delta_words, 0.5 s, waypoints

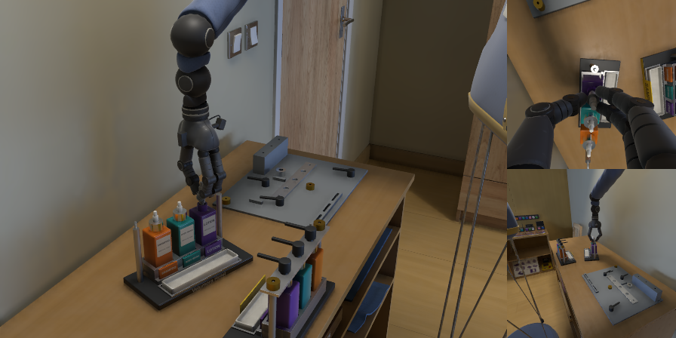R -118 655 1261, 4 100 -3, 69 -4 -72, 13, tips 0 -19 176, 15 16 178, -15 17 178. Base. Camera 841, 0 43 90, 100 -1 0

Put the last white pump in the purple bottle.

R down 5 near 1 tipaway 0 close 13t500504499i500496498m500496499 B500500499
